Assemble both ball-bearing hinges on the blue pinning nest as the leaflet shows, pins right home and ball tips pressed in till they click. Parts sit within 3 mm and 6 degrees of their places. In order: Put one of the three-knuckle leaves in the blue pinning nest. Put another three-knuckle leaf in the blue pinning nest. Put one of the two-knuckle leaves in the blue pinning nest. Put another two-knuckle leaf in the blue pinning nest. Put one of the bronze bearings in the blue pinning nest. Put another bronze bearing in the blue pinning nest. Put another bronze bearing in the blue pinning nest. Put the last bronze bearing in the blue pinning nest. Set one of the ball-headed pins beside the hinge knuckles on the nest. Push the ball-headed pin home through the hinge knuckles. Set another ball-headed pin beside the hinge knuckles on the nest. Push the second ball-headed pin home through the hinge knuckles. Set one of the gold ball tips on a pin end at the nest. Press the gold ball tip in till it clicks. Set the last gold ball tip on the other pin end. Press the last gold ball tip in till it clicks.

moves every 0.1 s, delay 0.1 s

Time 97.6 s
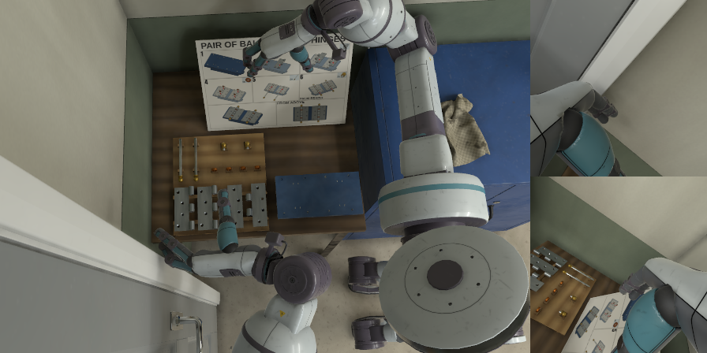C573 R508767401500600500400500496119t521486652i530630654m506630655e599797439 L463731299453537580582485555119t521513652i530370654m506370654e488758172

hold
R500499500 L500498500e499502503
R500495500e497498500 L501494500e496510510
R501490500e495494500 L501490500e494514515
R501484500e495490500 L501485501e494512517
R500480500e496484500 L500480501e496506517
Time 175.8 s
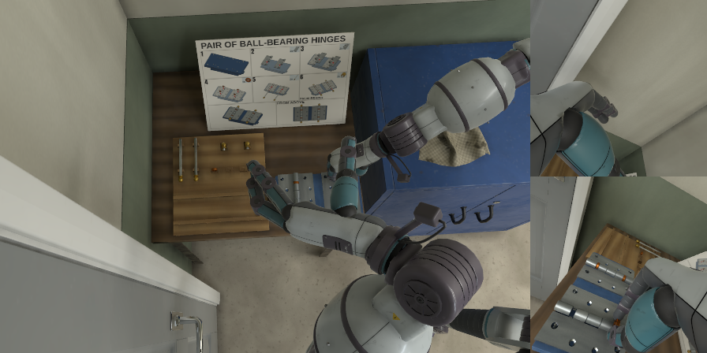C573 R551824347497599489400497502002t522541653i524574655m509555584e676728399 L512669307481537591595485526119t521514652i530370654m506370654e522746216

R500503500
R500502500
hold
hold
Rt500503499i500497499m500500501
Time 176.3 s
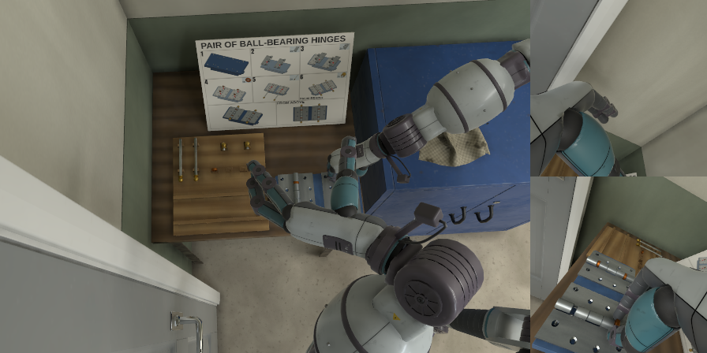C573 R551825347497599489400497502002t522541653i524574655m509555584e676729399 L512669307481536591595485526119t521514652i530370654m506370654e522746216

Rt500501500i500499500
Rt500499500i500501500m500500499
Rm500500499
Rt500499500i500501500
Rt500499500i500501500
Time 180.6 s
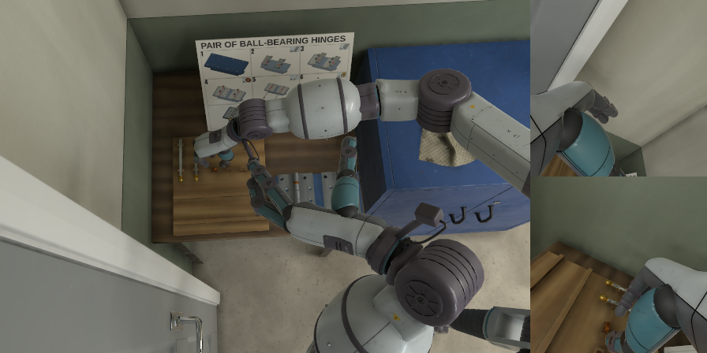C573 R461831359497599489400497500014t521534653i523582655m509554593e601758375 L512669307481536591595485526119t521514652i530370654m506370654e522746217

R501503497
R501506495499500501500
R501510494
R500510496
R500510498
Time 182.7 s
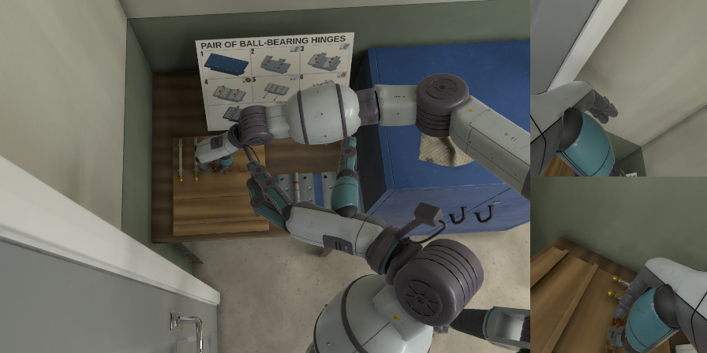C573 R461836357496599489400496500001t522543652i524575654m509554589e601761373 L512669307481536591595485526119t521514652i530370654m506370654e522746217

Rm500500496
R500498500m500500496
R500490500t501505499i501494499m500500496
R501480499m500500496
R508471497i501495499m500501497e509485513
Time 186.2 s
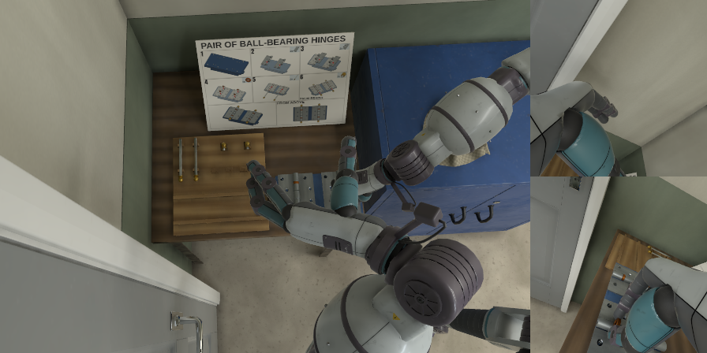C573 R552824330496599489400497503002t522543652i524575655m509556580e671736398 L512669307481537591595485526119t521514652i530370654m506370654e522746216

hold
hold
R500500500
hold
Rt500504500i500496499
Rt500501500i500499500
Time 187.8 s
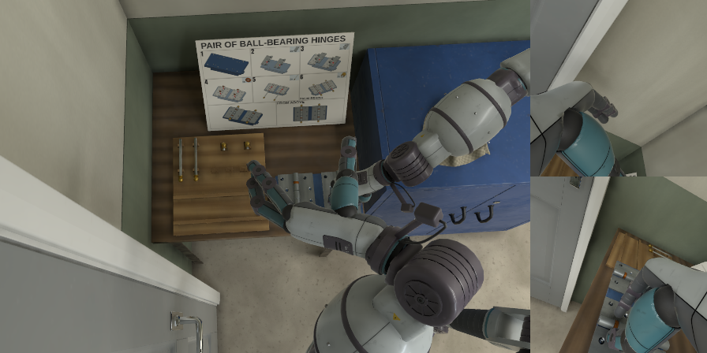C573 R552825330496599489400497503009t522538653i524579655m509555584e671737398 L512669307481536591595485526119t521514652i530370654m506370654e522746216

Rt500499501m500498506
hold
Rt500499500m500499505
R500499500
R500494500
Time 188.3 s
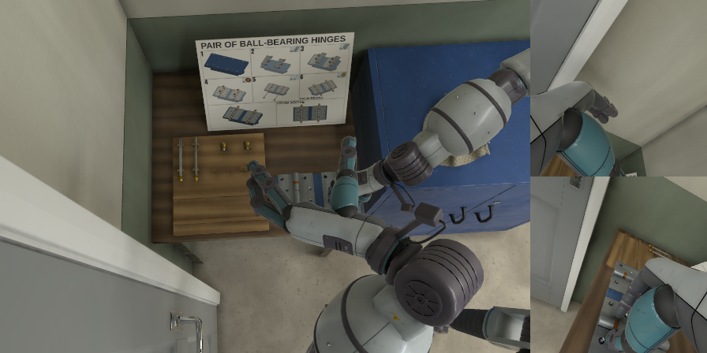C573 R552825330496599489400497503010t521537653i523580655m509554592e671737398 L512669307481536591595485526119t521514652i530370654m506370654e522746216

R500488500
R500486500
R501489500
R500494500
hold
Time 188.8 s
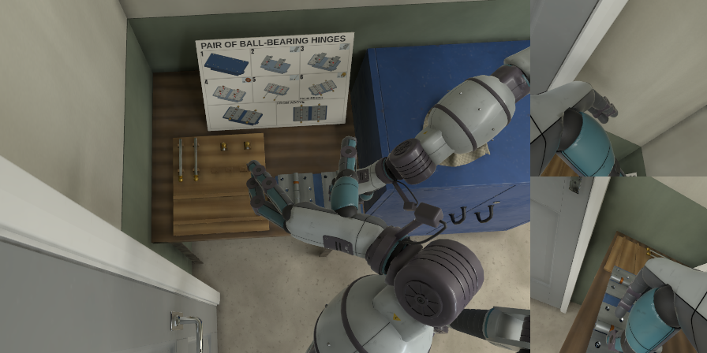C573 R552820330496599489400497503010t521536653i523580655m509554593e672734399 L512669307481536591595485526119t521514652i530370654m506370654e522746216

hold
R500500500
Ri500501500
Rt500495502i500508502m499501505
Rt500480503i501523503m499503523
Rt500467502i500536501m497527550
Rt500458497i505537497m497566554
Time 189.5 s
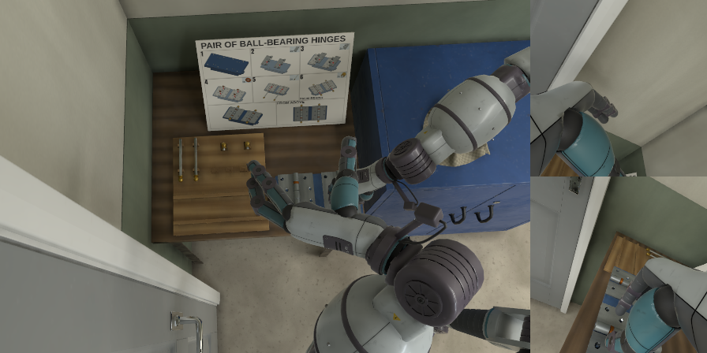C573 R552820330496599489400497503021t521530655i523589657m508554600e672734399 L512669307481536591595485526119t521514652i530370654m506370654e522746216

Rt500468496i506527496m498564536
Rm500543511
Ri503508498m501521500
hold
hold
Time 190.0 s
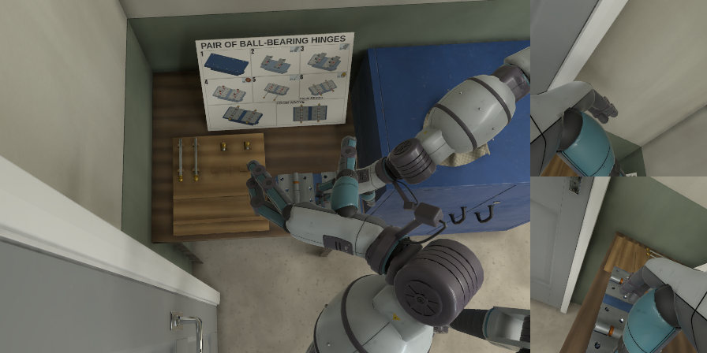C573 R552820330496599489400497503119t521487652i529629654m506623655e672734399 L512669307481536591595485526119t521514652i530370654m506370654e522746216

R491499503501499501500m500502500e494500501
R480499506t500506501i500495501m500498500
R468499510501499502500t500510501i500492501m500494500
R460500513501499502500t500512501i500490501m500491500
R454500515501499502500t500511500i500490500m500489500
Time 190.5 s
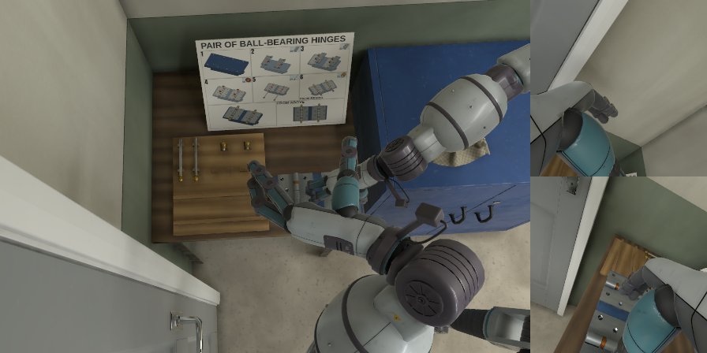C573 R545819332495599490400495502114t521492653i530625655m506627654e667736399 L512669307481536591595485526119t521514652i530370654m506370654e522746217

R451501516502499503500t500510500i500490500m500489500
R449501517502498503500t500510500i500489500m500489500e467515495
R449500517502498503500t500511500i500489500m500489500e466513495
R448500517502499503500t500512500i500489500m500489500e466513494
R449503516502499503500t500511500i500489500m500489500e465514492
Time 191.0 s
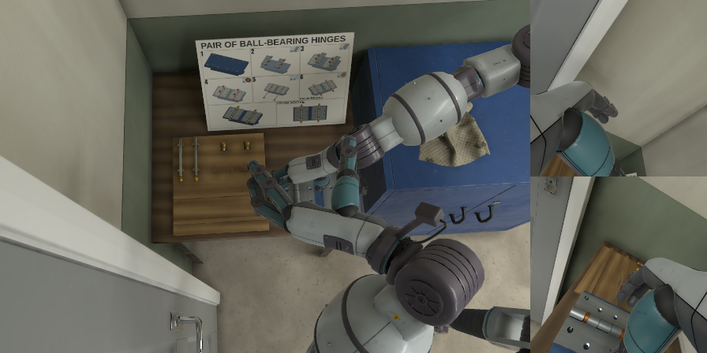C573 R519819340492599492400491499080t521509653i530608655m506610654e651745396 L512669307481536591595485526119t521514652i530370654m506370654e522745217

R448501516502499504500t500510500i500489500m500489500
R449500517502499504500t500509500i500489500m500489500
R450502517502499503500t500509500i500489500m500489500
R449501517502499504500t500509500i500489500m500489500
R449501517502499504500t500509500i500489500m500489500e462505487
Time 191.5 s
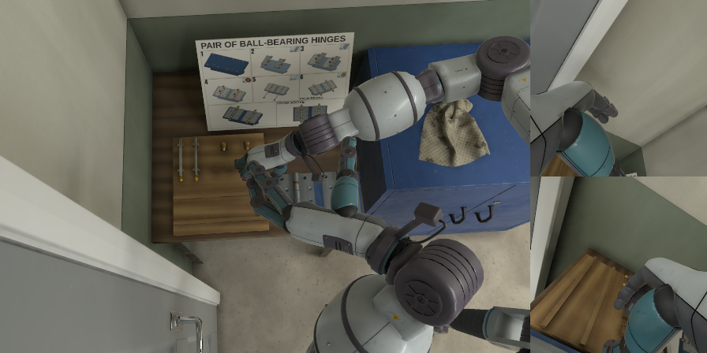C573 R495820347488599494401488496050t521523653i530592655m506594654e632751391 L512669307481537591595485526119t521514652i530370654m506370654e522746217

R449502517503499503500t500509500i500494500m500489500
R449501517503499503500t500508500i500495500m500495500
R449501517502499504500t500503500m500496500
R449501518502499504500t500499500i500499500m500499500
R451504517502499503500t500502499i500497499m500497499
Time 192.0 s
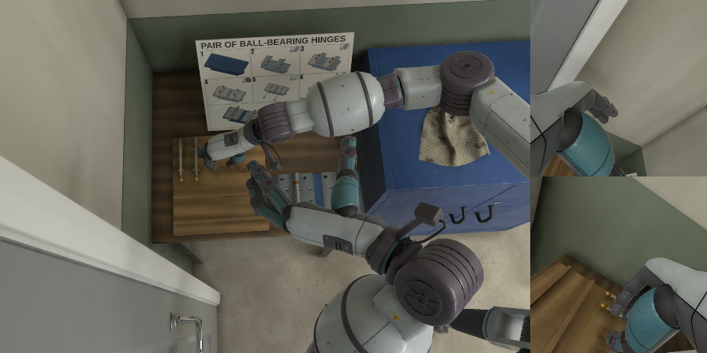C573 R465821357483598496402483493023t521536653i530579655m506580655e611754382 L512669307481537591595485526119t521514652i530370654m506370654e522746217

R461513513502499503500t500501500i500499500m499500500
R474523509t500502500i500498500m500499500e474507480
R488525505502500502500t500504499i500497499m500499500
R496519503t500501500i500501500m500501500
R501512501m500501500
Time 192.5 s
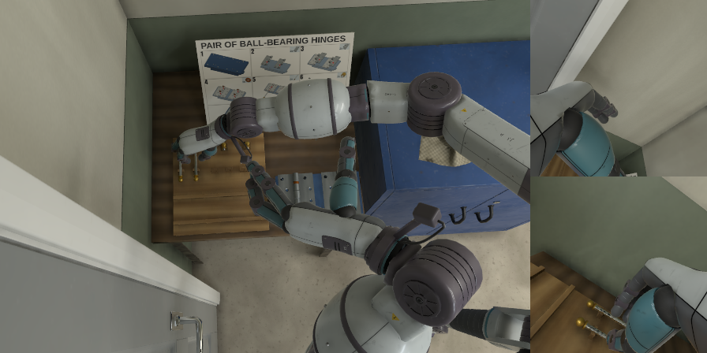C573 R447827362480598497402480491021t521537653i530577655m506578654e594756371 L511669307481537591595485526119t521514652i530370654m506370654e522746217

hold
R500500500
hold
hold
hold
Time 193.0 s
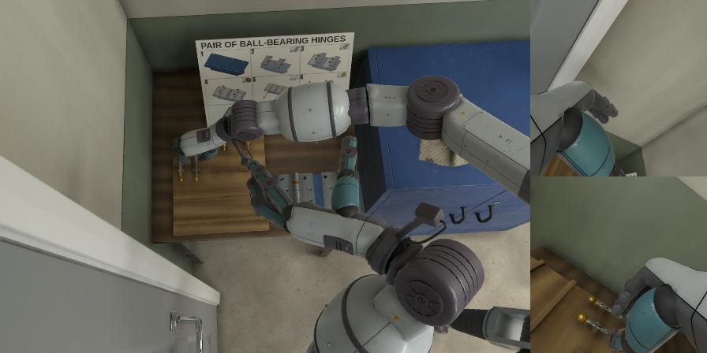C573 R447831362479598498403479490021t521538653i530578655m506579654e594758370 L512669307481536591595485526119t521514652i530370654m506370654e522746217

R500505500
R500509500499500500500
R500512499
R499511500
R499511500
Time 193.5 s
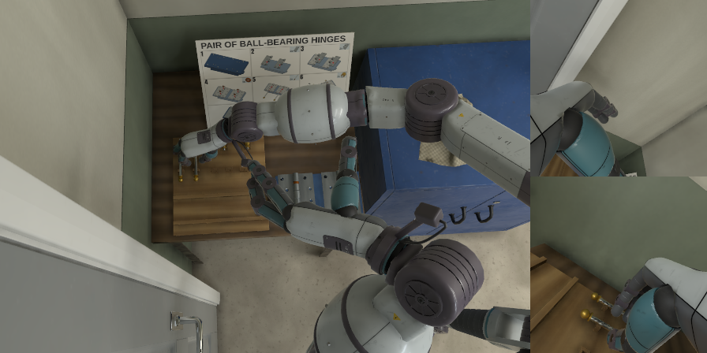C573 R447834362479598497403479491021t521538653i530578655m506579654e594759369 L512669307481537591595485526119t521514652i530370654m506370654e522746217

R500509501
R500505500
hold
hold
Rt500501500i500498500m500499500
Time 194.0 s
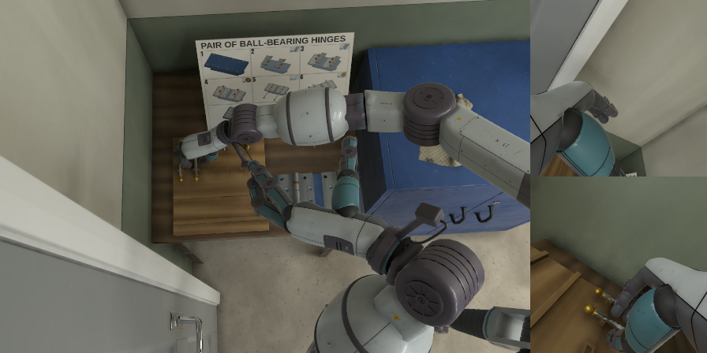C573 R447837362479598497403479491020t521538653i530578655m506579654e593761367 L512669307481536591595485526119t521514652i530370654m506370654e522746217

Rt500504500i500495500m500495500
Ri500495500
Rt500504500i500495500m500495500
Rt500503500i500495500m500495500
Rt500503500i500495500m500495500
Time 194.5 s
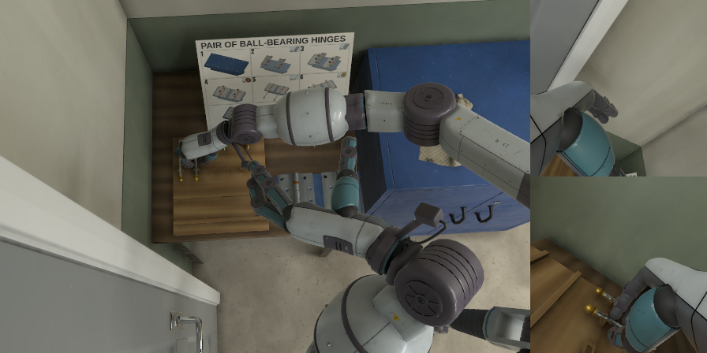C573 R447837362479598497403479491011t521542653i530573655m506574654e593761367 L512669307481536591595485526119t521514652i530370654m506370654e522746217

Rt500503500i500494500m500495500
Rt500503500i500498500m500495500
Rt501500500i500498499m500499500
Rt501506498i500495498m500499499
Rt501512496i500491497m500497498
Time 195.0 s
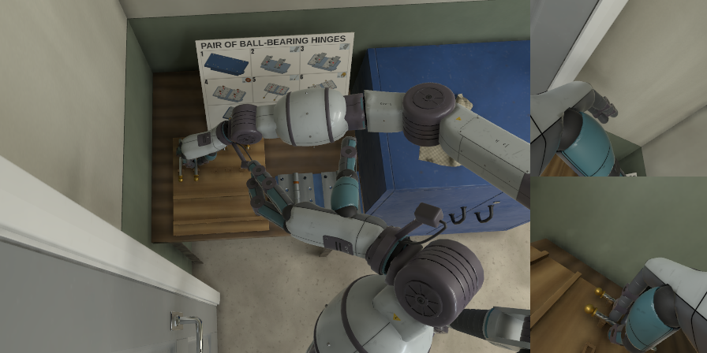C573 R447837362479598497403479491005t521544653i530569655m506569655e593761367 L512669307481536591595485526119t521514652i530370654m506370654e522746217

Rt502516495i499489496m500495497
R500500500
Ri499488495
Ri500488496
Rt501515495
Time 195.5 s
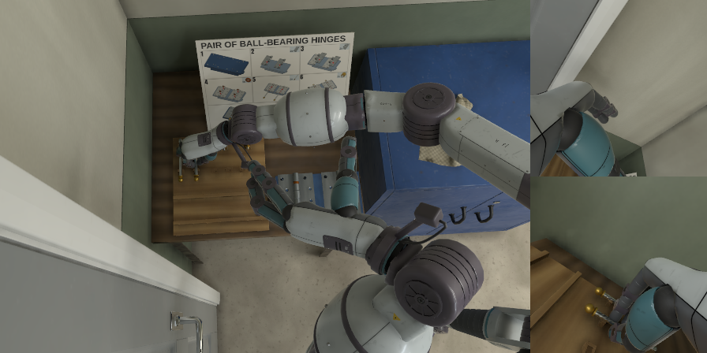C573 R447837362479598497403479491002t521545653i529568655m506568654e593761367 L512669307481536591595485526119t521514652i530370654m506370654e522746217

hold
R500499500
R500490500
R501480499
R505469496500500501500
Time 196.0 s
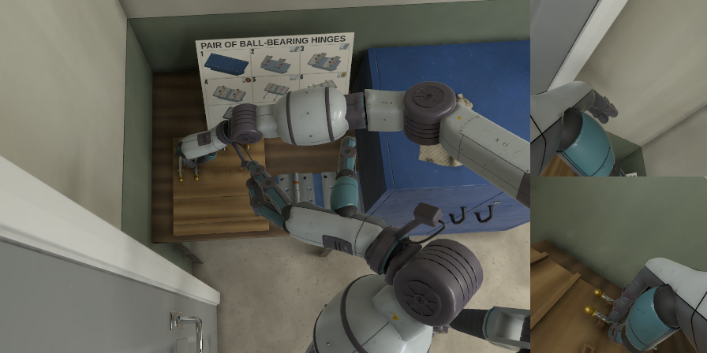C573 R446835362479598497403479491002t521545653i530567655m506568654e593761368 L512669307481537591595485526119t521514652i530370654m506370654e522746217

R512467491500500501500
R523473480500500502500e527490523
R534482470499500502500
R541489464
R542491462499500501500
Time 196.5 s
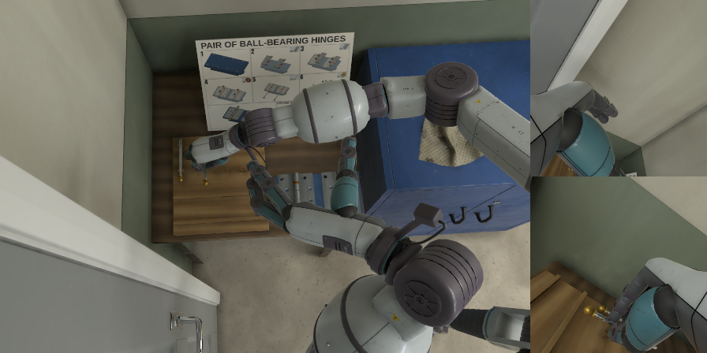C573 R458822353476597498403476491002t521545653i530567655m506568654e605756378 L512669307481536591595485526119t521514652i530370654m506370654e522746217

R542492461499500501500
R543495461499500501500
R542497462499500501500e531508508
R543500462500500501500e529508506
R543502461500500501500e528510504
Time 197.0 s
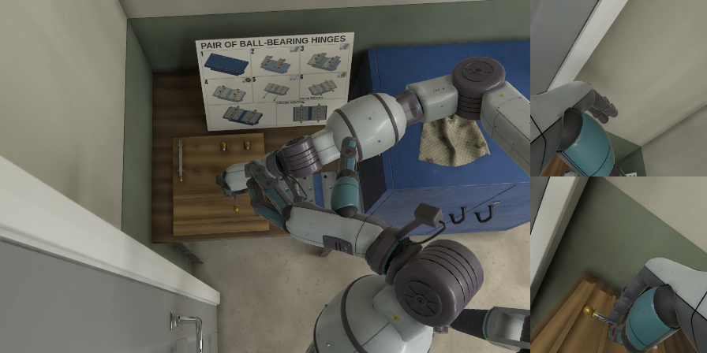C573 R480818334472596498404472493002t521545653i530567655m506568654e623761384 L512669307481536591596485526119t521514652i530370654m506370654e522746217

R543502461499500501500e527511502
R542503461499499501500e525511500
R542502462500499502500e524511499
R543502461500500501500e522512498
R543502462500500501500e520513497
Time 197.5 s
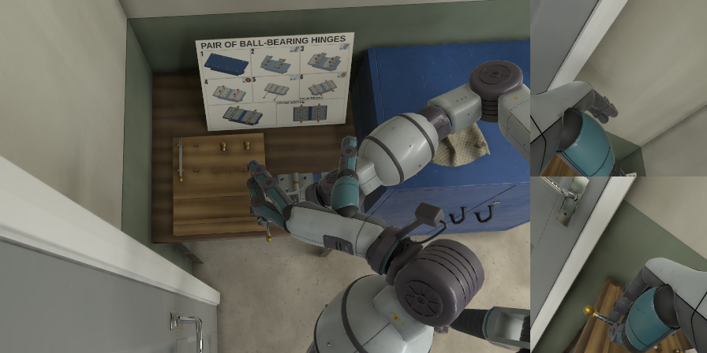C573 R502818314469595498405469493002t521545653i530567655m506569654e637766385 L512669307481536591596485526119t521514652i530370654m506370654e522746216

R542501462500500501500e519513496
R541504464500500501500e518514494
R533512470e515515493
R523520480500500500500e512515492
R511521492e509511495
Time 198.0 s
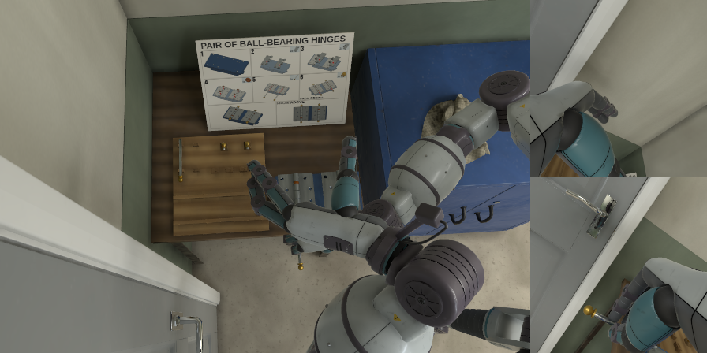C573 R522821297466594498406466493002t521545653i530567655m506569654e647774383 L512669307481536591596485526119t521514652i530370654m506370654e522746216

R503516502e506504498
R500509504e503500500
R500503502499500500500e501499501
hold
R500500500500500500500
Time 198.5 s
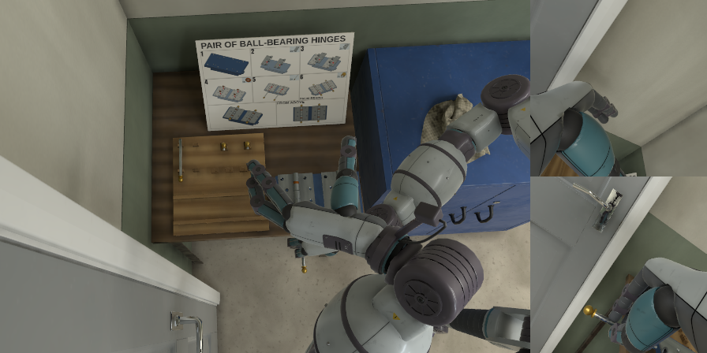C573 R524827297466594497406466494002t521545653i530567655m506569654e650776381 L512669307481537591595485526119t521514652i530370654m506370654e522746217

hold
hold
R500500501500501500500
R499499503500502500500
R498499505500503500500
R498499505500503500500
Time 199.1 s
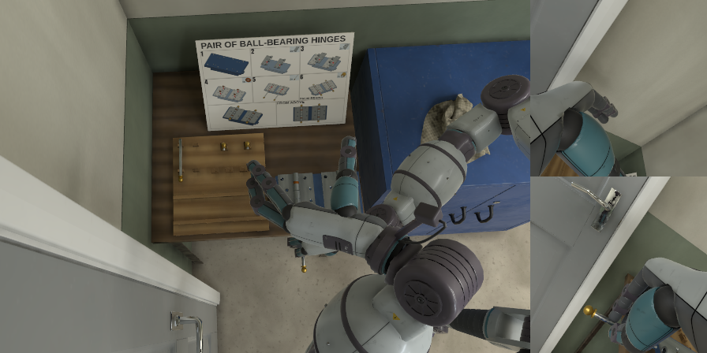C573 R524827297466594498406466495002t521545653i530567655m506569654e650777381 L512669307481536591595485526119t521514652i530370654m506370654e522746217

R499500505500502500500
R500500506
R500500506
R500500506
R499500506
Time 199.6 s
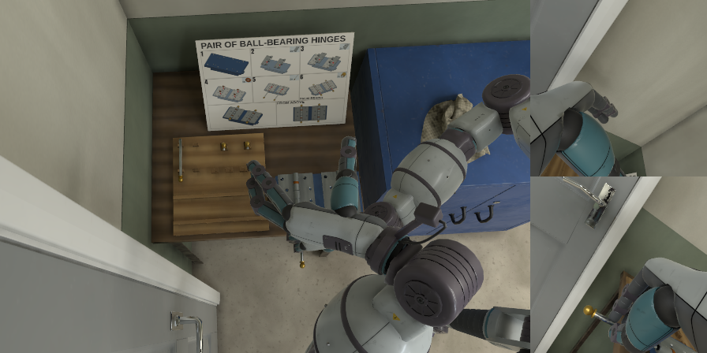C573 R523827300466594499406466498002t521545653i530567655m506569654e651776382 L512669307481536591595485526119t521514652i530370654m506370654e522746217

R499500507
R500499506
R500499506
R500500506
R499500506
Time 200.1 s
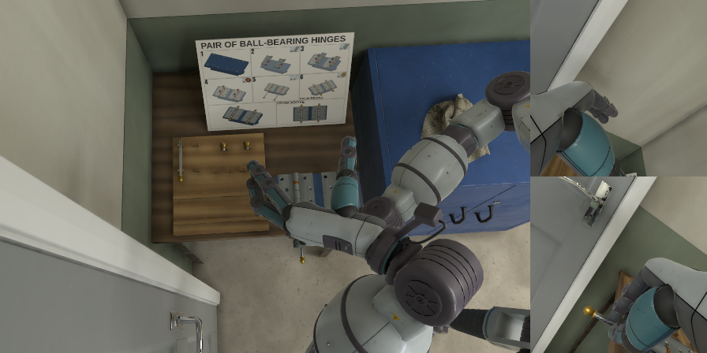C573 R523827303466594499406466497002t521545653i530567655m506569654e652774383 L512669307481536591595485526119t521514652i530370654m506370654e522746217

R500500506500501500500
R500499507
R500500507
R500500506
R500500505
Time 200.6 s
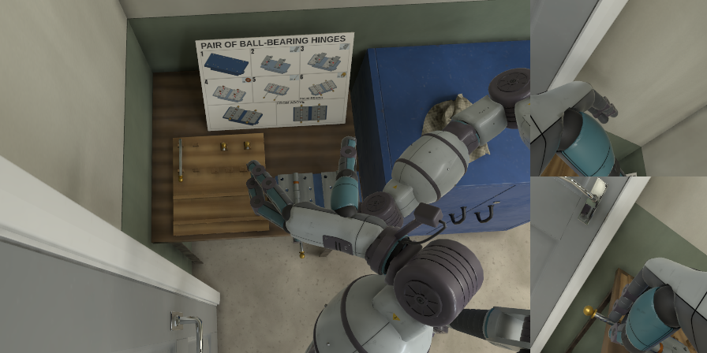C573 R523827307466594499406466498002t521545653i530567655m506569654e653773384 L512669307481536591595485526119t521514652i530370654m506370654e522746217

R500500506
R499500506
R500500506
R500499506
R500499506
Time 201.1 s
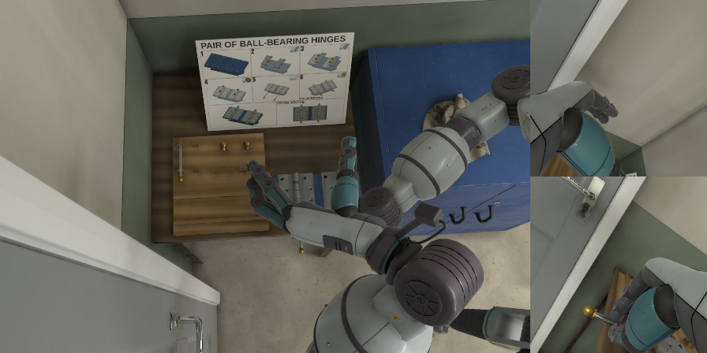C573 R522827310466594499406466498002t521545653i530567655m506569654e654771385 L512669307481536591595485526119t521514652i530370654m506370654e522746217

R500500506
R500500506t503516495m501495498
R500500504
hold
hold
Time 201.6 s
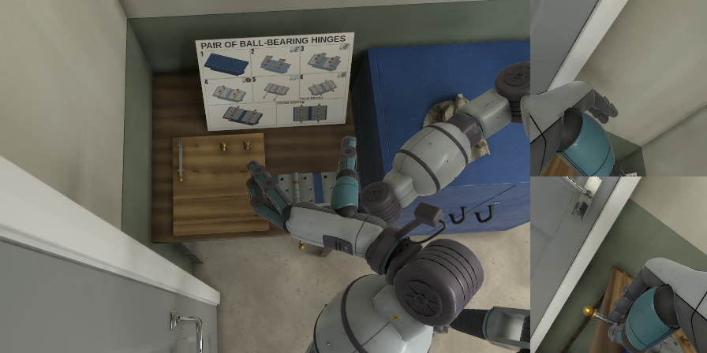C573 R522827313466594499406466498002t521545653i530567655m506569654e655769386 L512669307481536591595485526119t521514652i530370654m506370654e522746217

Rt502510497i499493497m500497499
Rt500502500i500498500m500499500
Rt500499500i500501500m500501500
hold
Rt500499499i500501499m500501499
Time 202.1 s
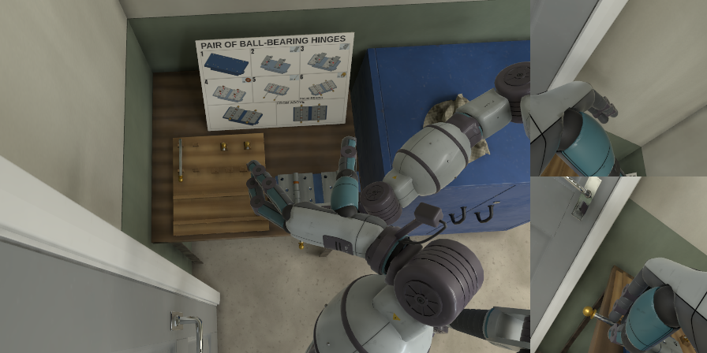C573 R522827313466594499406466498005t521544653i530568655m506570655e655769386 L512669307481536591595485526119t521514652i530370654m506370654e522746217

Ri500501500m500501500
Rt500497500i500504500m500504500
Rt500493500i500509500m500507500
Ri500509500m500507500
Rm500505500
